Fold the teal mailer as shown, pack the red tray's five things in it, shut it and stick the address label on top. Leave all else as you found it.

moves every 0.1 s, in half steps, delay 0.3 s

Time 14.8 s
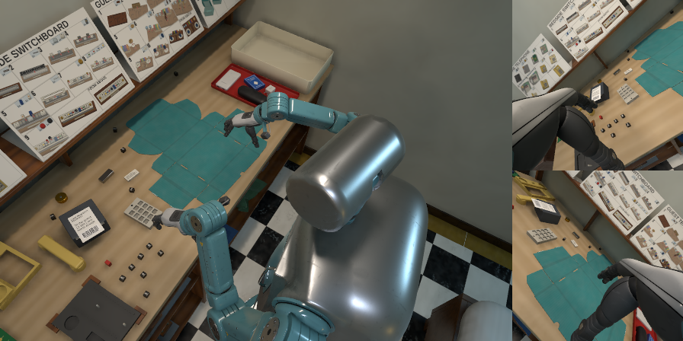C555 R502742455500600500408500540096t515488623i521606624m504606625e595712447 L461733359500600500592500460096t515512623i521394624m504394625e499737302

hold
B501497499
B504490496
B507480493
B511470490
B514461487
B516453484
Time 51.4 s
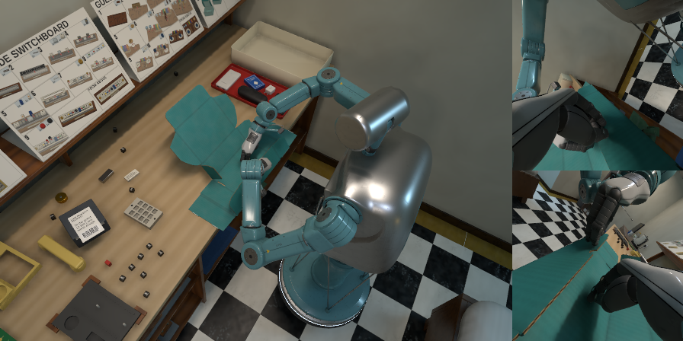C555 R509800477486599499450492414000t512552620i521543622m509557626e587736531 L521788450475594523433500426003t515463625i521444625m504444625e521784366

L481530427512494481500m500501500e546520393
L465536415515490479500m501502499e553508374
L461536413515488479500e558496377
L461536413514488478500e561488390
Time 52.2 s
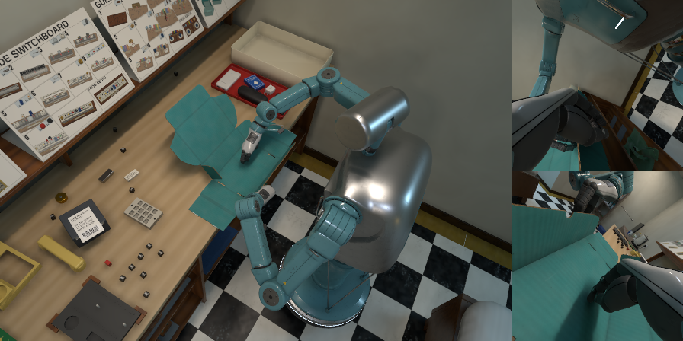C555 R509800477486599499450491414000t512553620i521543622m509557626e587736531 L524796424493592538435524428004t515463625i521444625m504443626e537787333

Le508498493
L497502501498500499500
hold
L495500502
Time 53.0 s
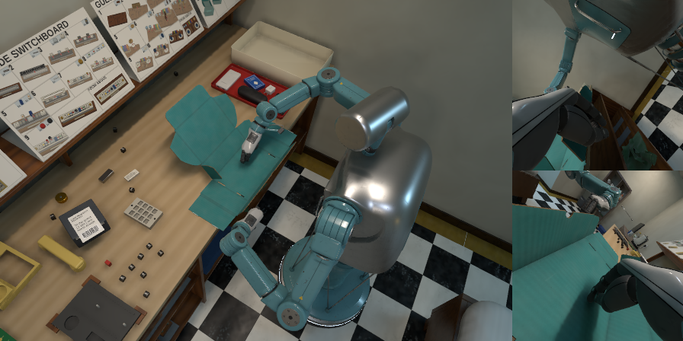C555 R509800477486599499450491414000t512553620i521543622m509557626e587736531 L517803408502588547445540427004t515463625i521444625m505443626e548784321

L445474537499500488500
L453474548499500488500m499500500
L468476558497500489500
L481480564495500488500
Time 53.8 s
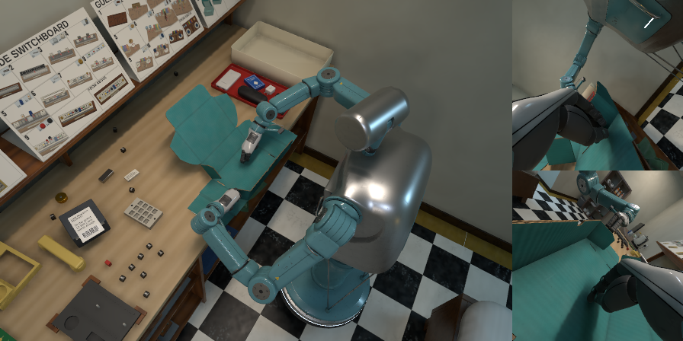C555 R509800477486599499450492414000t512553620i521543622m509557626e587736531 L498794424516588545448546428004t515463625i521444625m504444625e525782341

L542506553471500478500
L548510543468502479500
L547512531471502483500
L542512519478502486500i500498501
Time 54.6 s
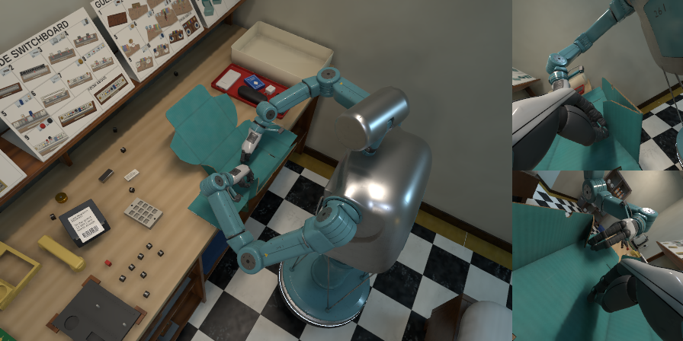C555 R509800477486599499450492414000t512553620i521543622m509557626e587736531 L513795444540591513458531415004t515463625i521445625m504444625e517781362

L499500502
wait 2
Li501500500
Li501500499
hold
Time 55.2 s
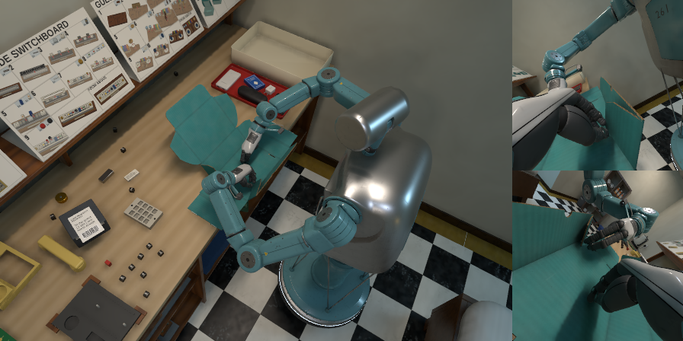C555 R509800477486599499450492414000t512553620i521543622m509557626e587736531 L514795444541591511458529414004t515463625i521443626m504444625e517781363

hold
hold
L471488490516498508500
L445472476532496516500i499500501
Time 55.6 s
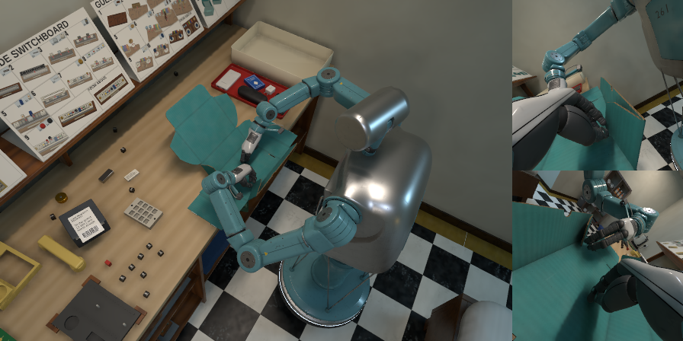C555 R509800477486599499450492414000t512553620i521543622m509557626e587736531 L514795444541591511458529414004t515463625i522443625m504444625e517781363

L440458463535496520500
L449450454532498521500
L460442450526500520500
L471438447520500517500t500502500i500498500m500498500
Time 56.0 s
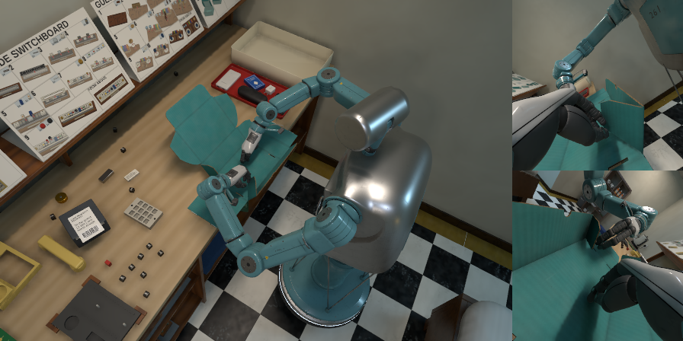C555 R509800477486599499450492414000t512553620i521543622m509557626e587736531 L507791441533591525457538418004t515463625i521443625m504444625e517780359

L487456446514496507500
L498480447511490497500
L505500446507488486500t500505500i500496500m500495500
L508512446505486482500t500502500i500498500m500498500
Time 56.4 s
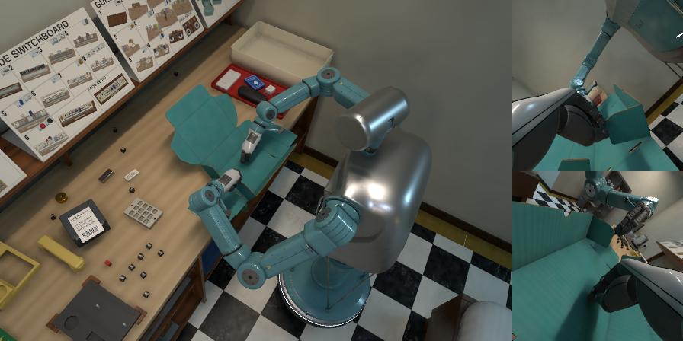C555 R509800477486599499450491414000t512553620i521543622m509557626e587736531 L499778431520588542452546426006t515464625i521442626m504443625e517778349

L510518445506486480500t500507500i500494500m500493500
L510518445506486480500t500502500i500499500m500499500
L510516445506486480500t500506500i500494500m500494500
L510518445505486482500t500501500i500499500m500499500
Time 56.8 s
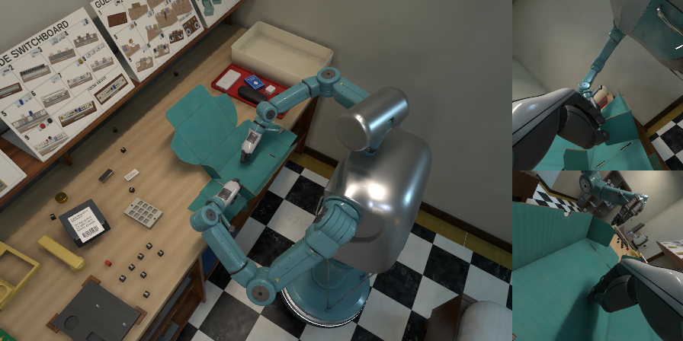C555 R509800477486599499450491414000t512553620i521543622m509557626e587736531 L501778419524584549464555424013t515467625i521439626m504439625e524780338

L508520446505484482500t500506500i500493500m500494500
L507522447506484483500t500501500i500499500m501499500
L507526452510486485500t500506500i500494500m501494500
L505530455513486488500t500501500i500499500m500499500
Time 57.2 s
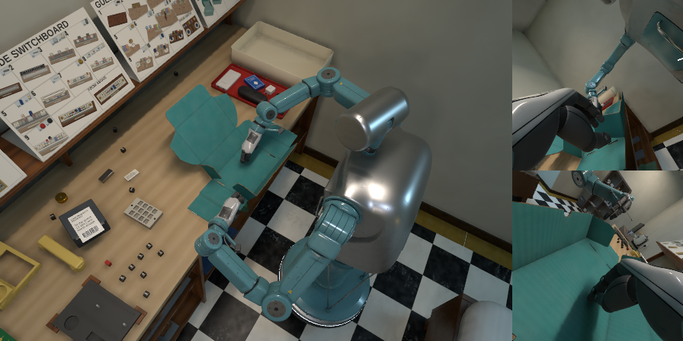C555 R509800477486599499450491414000t512553620i521543622m509557626e587736531 L503781407529578556481562424022t515472625i521435626m504434625e535782327

L500534460514484491500t500507500i500494500m500494500
L497536462515484492500t500501500i500499500m500499500
L496540464516484495500t500506500i500494500m500494500
L495542466516482495500t500501500i500499500m500499500
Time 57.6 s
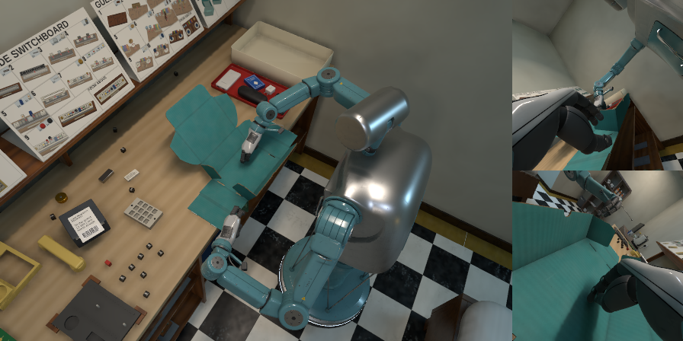C555 R509800477486599499450491414000t512553620i521543622m509557626e587736531 L505787396529569566496570428030t515476625i521430626m504430626e548785322

L496544469515484497500t500507500i500494500m500494500
L495548475514486498500t500501500i500499500m500499500
L493558483513488497500t500506500i500494500m500494500
L490570488508492497500t500510500i500490500m500490500
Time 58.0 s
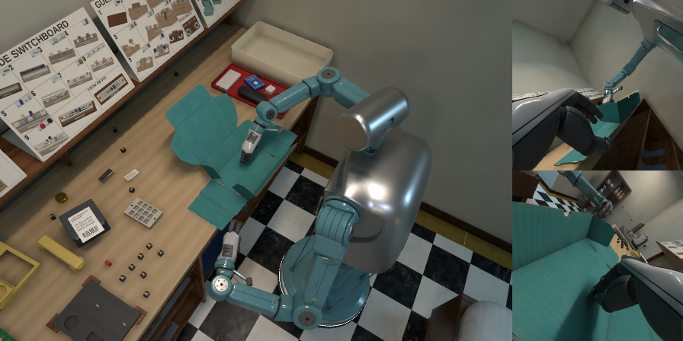C555 R509800477486599499450491414000t512553620i521543622m509557626e587736531 L504795389523559578508578438039t515480625i521426626m504426626e559789324

L487580498503496499500t500511500i500489500m500489500
L486578506500498500500
L490550506
L496518503
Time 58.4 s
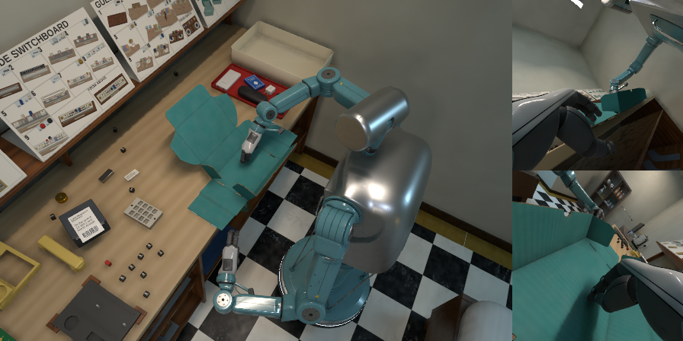C555 R509800477486599499450491414000t512553620i521543622m509557626e587736531 L502806385517552584514583446051t515486625i521420626m504420626e563792328

hold
hold
L482508513500502500500
L466516527500504500500
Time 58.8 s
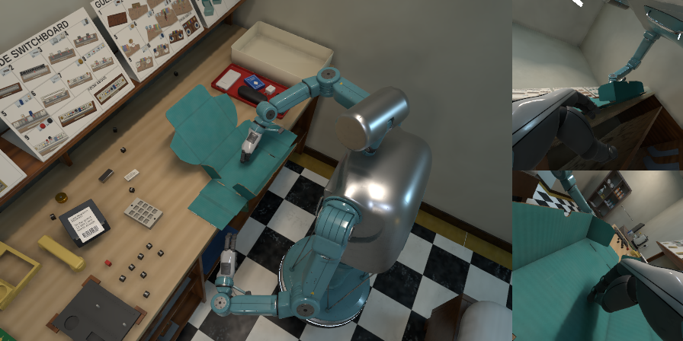C555 R509800477486599499450492414000t512553620i521543622m509557626e587736531 L501816386517551584514583446066t515493625i521413626m504412626e559794332

L460514534
L467500533
L481470524499502502500
L491444513499504502500
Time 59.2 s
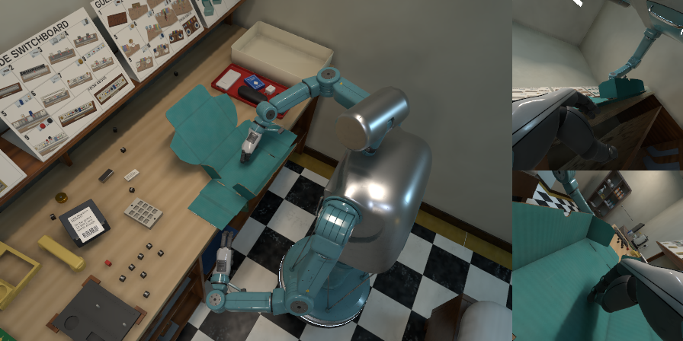C555 R509800477486599499450492414000t512553620i521543622m509557626e587736531 L496818390518551584513583446066t515494625i521413626m504412626e555794335

L495436513495508504500
L496436521495514506500
L493442535495520511500
L491450547494524512500
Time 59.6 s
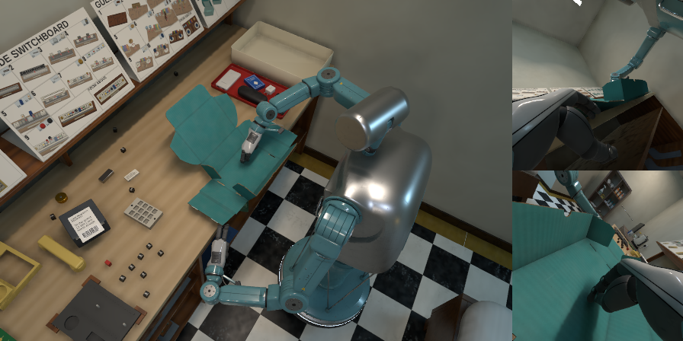C555 R509800477486599499450492414000t512553620i521543622m509557626e587736531 L493811394520552583511583445066t515494625i521413626m504413626e551794336

L489458557493526514500m500500499
L486468562494524512500
L480478566494522512500
L477484567494522512500
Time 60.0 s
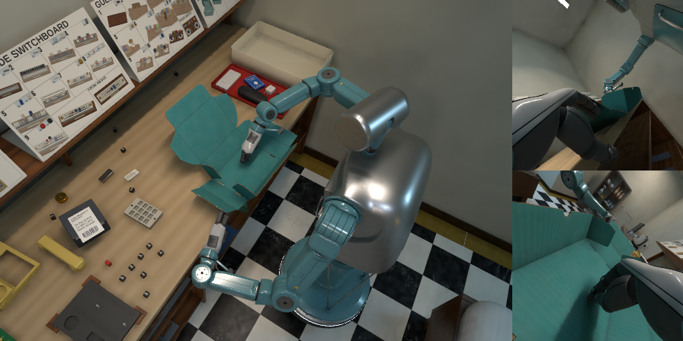C555 R509800477486599499450492414000t512553620i521543622m509557626e587736531 L492799402527558576495580441066t515494625i521413626m504413626e544792337

L478488570494520512500
L479492577495520513500t491495500m500498500
L487496579498518513500t483494501
L497496577500516513500t473490503m500497501
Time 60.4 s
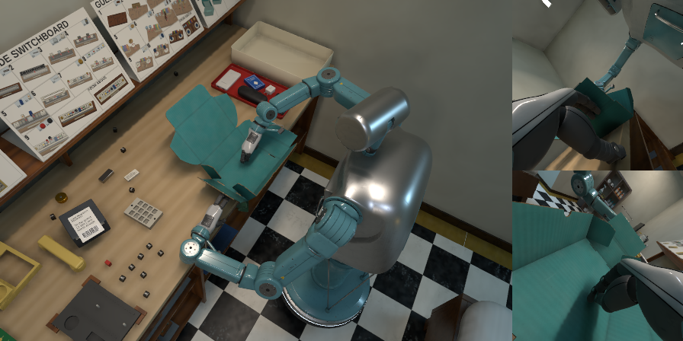C555 R509800477485599499450492414000t512553620i521543622m509557626e587736531 L489794415535565567478576439070t530498624i521413626m504414625e530788345

L514498561500514509500t489497500
L518496548500508504500t496500500m499498501
L511500531t499501500
hold
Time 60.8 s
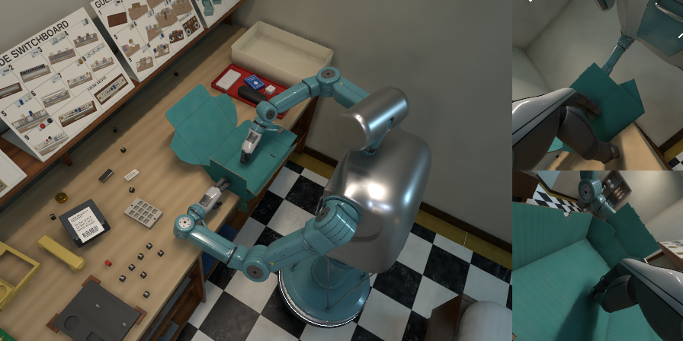C555 R509800477486599499450492414000t512553620i521543622m510557626e587736531 L488793430538570560464571440065t517493624i521413626m504412625e521784357

L501502503i500497499m500499500
hold
Li500496499
hold
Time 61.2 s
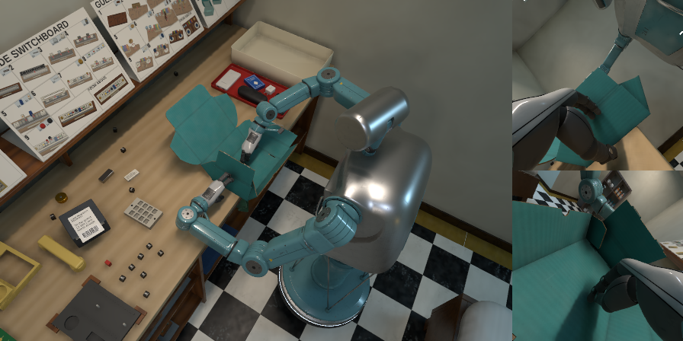C555 R509800477486599499450492414000t512553620i521543622m509557626e587736531 L490793434539570559462571441064t515493624i521415626m504413625e520784361

Li500496500
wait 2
L483494476
L466486451i500496500
L459486439
L459490439i500500501
L460492441t501496500i500505501m500502500
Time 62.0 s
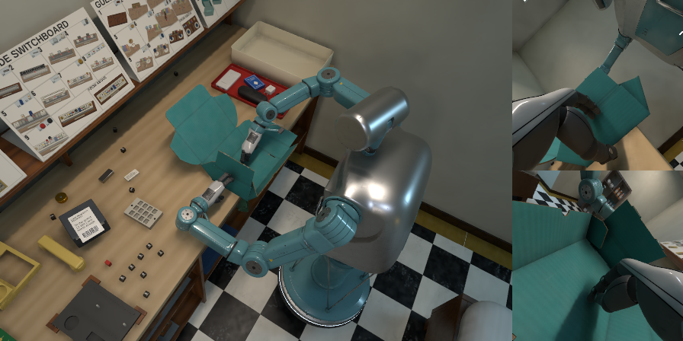C555 R509800477486599499450491414000t512553620i521543622m510557626e587736531 L489792433539570560462571441066t515493624i521412625m504412625e520783361

R506520501500502496500 L461492444t501490500i500509501m500504500e476468477
R512508511498506495500 L466494449t501479498i499515499m500507499e475466474
R522494523496512491500t507519490i498487493m495484493 L468494452t501476497i499517498m500509499e476464477
R531486541490522488500t507518490i498488493 L471488456497500501500t500502500i500499499m500502500e478466482
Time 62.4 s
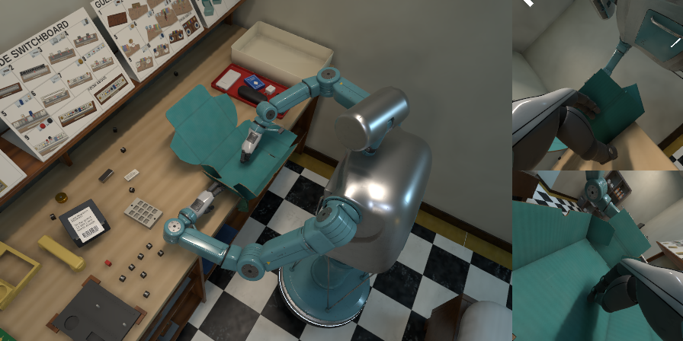C555 R509800477486599499450492414000t512553620i521543622m509557626e587736531 L481789419539570560462571441066t515493624i521411626m504412625e515778356

R538482553484530487500t507517491i498488494m497484492 L474474459494498504500t499508501i501498500m500504500e481466481
R545486566480536485500t508519490i499489494 L480442469487498507500t499509502i501497501m500504501e486466470
R550488573480538485500t508520489m503485492 L486410479481496511500t500499500i500503500m500502500e486460461
R553490577479540485500t507513493i499495496m502488493 L491398486476494512500i500504500m500505500e484454465
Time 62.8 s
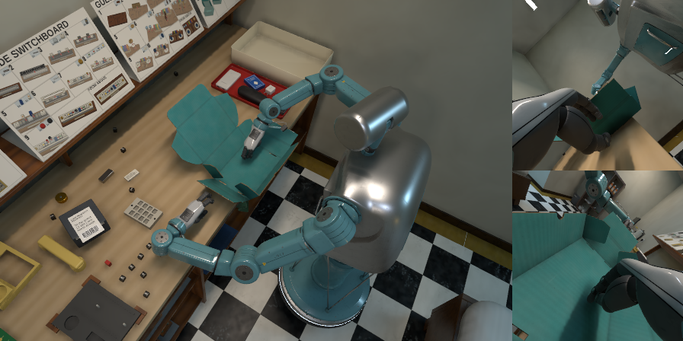C555 R513799482491599496442491419000t510552620i520541621m503557627e592735535 L473787409539571559462571441034t516473623i520427625m504420625e510770351

R553490577479542485500t506499501i501505501m501494496 L498402495476492512500t500496500i500502500m500502500
R553494577477542484500t505487504i502514504m500499498 L516430526478484509500t501486498i500508499m500505499
R547496576477540484500t504486504i501514504m500499498 L536462561477474506500t500497500i500504500m500503500
R529500571474540485500e551500506 L554484588476468503500t500498500i500504500m500505500
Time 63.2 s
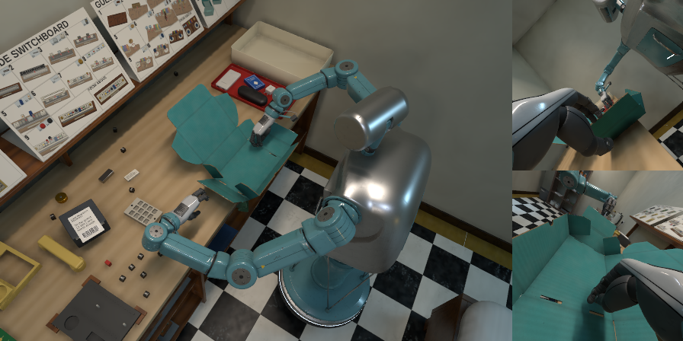C555 R522796494497599484423488437000t510552620i520541622m504556627e608733542 L470773403533579552459562432042t515481624i521425625m504423625e507762344

R509506565469538486500m500499499e526504502 L561496601476464503500t499500501i500503501
R490512563465538489500t503492503i500505502e507518499 L562500606478464504500i500504500m500505500
R478516561463536490500i499502500 L564500607478464504500t500497500i500505500m500505500
R468520558460536491500i499501500 L566500608478464504500t500497500i500504500m500505500
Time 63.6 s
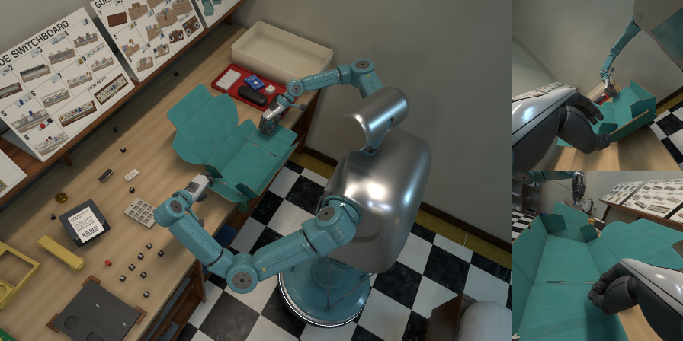C555 R533794512501594465405490470000t512545622i522551624m504557626e624733545 L476760414519591538470542415029t516473624i521431625m504428625e507760340

R461522554462536492500 L565500610479462505500t500496500i500504500m500505500
R456518547472530493500 L563500609478462504500t500499500i500501500m500501500
R451512538485520494500e458532485 L559504604478464504500t501490497i500507498m500503499
R448506527493512496500 L547526580484474505500t500499500i500502500m500502500
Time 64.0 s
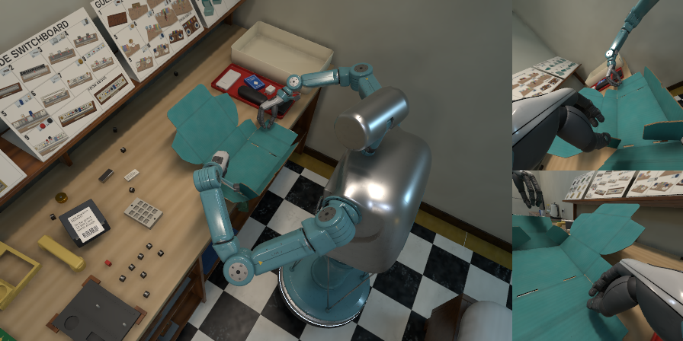C555 R529797524495580440400494500004t515537624i522556625m504556625e623739544 L489761436507597523493524403021t515471624i521436625m504434625e505760347

R449504516494508499500 L532554552489484503500t500498500i500501500m500501500
R449500503495504502500 L514580525496492500500t501490497i499506498m500504499
R454500492495502502500 L503594508t500498500i500503500m500504500
R463498476 L500602500t499499501i500502501
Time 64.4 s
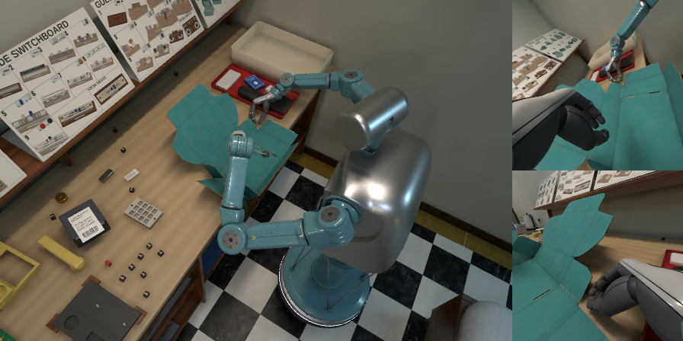C555 R519799532488570430401500517004t515537625i521556625m504556625e613746541 L501763456499600509517509402010t516465623i521441624m504438625e501757368

R470496467 L501602498i501500502m500503501
R483496476500500500500 L501596498t499499501i500503500m500504500
L500586500t500496500i500505500m500505500
R499500497 L500566500t500496500i500505500m500505500
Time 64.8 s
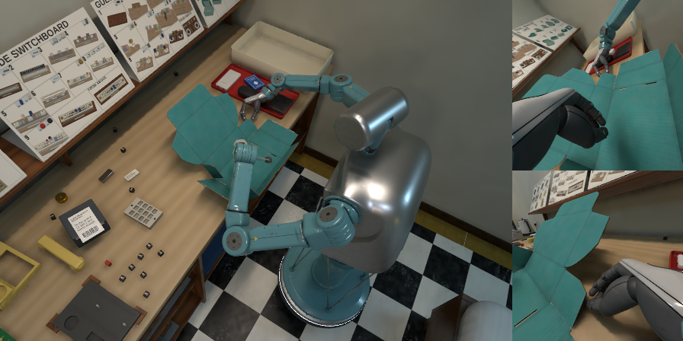C555 R510799532486567427402500519004t515537625i521556625m504556625e603748537 L503779459499600506521506402003t516461623i521444624m504441625e506766367

L500544500t500496500i500504500m500504500
Rt501501500 L500524500i500503499m500501500
Lt501487495i499510496m500504498
Lt503475489i498518492m501508496
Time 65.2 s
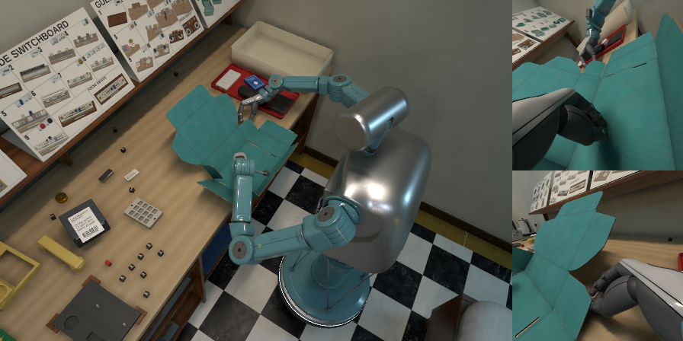C555 R507798527486567427402500519004t515537625i521556625m504556625e602748537 L503800459499600507521507402000t515460624i521447626m504447625e511774363

Lt505466482i497523488m501511494
hold
hold
R496502503 Li497522488
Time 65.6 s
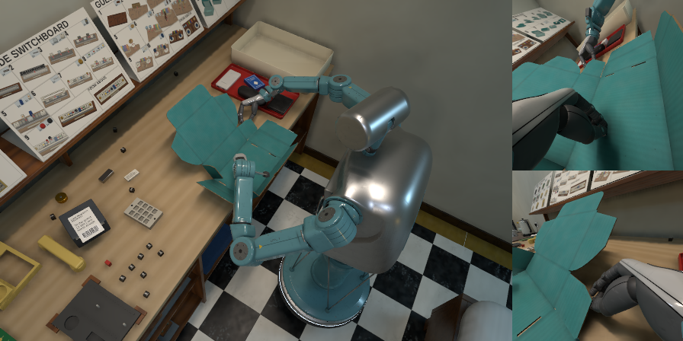C555 R507798527486567427402500519003t515538625i521556625m504556625e602748537 L503800459499600507521507402000t515457623i521450625m504451624e511774363

R496504503
Rt500499500
Lm500509495
hold
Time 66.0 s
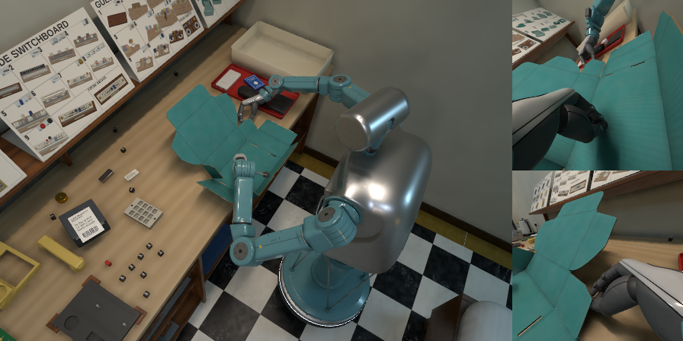C555 R507798527486567427402500519003t515538625i521556625m504556625e602748537 L503800459499600507521507402000t514455623i522451625m505452624e511774363

hold
R523500489508496502500 Lt506475487i498518491m502506497
R548494473520492506500
R555482463526492511500 L498520499497498501500t506476488i498517491
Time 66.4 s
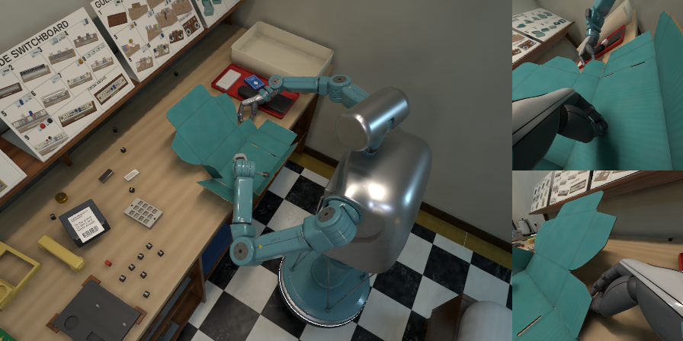C555 R507798527486567427402500519004t515537624i521556625m504556625e602748537 L503800460499600508521508402000t513454622i521452625m502453623e511774363

R547470457530492516500 Lt506477489i498516492m502506497
R533464449539486520500
R522466444545478523500 Lt506476488i498517491
R510472442546472528500
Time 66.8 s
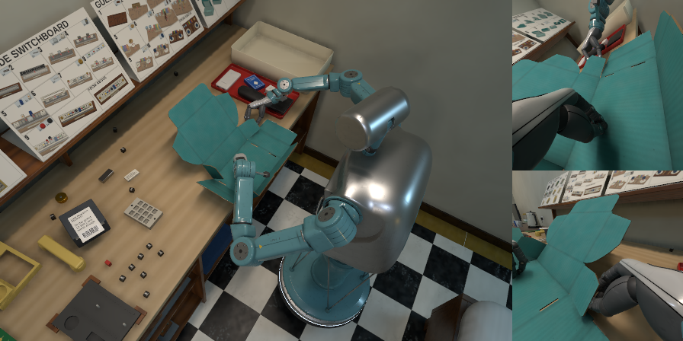C555 R516796522485577438401492514004t515538624i521556625m504556625e613745542 L504800460498600508521508403000t513454622i521452625m503452624e511774363

R501478442547468531500 Lt505475487m501507496
R492486442547464531500 Lt506474487i498519491m501508496
R484494443545462530500 Li498519490
R477500448544460529500 Lt506477488i498517491m502507496
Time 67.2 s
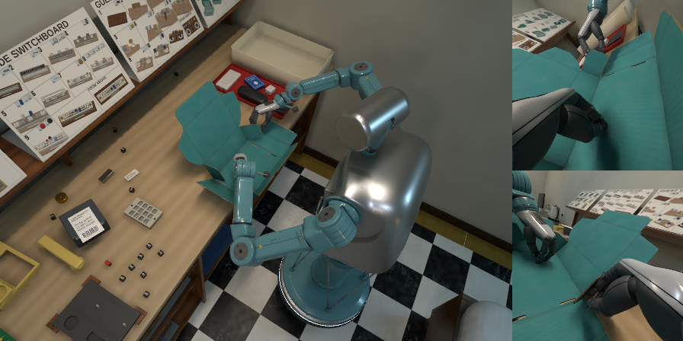C555 R520790511476590463405471491004t515537624i521556625m504556625e622736545 L503800460498600508521508403000t513454623i521451625m504452624e511774363

R471506451543458526500 Lt505483493i499512494m502504498
R462516456542456524500 Lt505479491i498515493m502506497
R456524464539454520500 Lt505474486i497519490m500508495
R455528475531458514500 Lt504476488i495516492m500507496
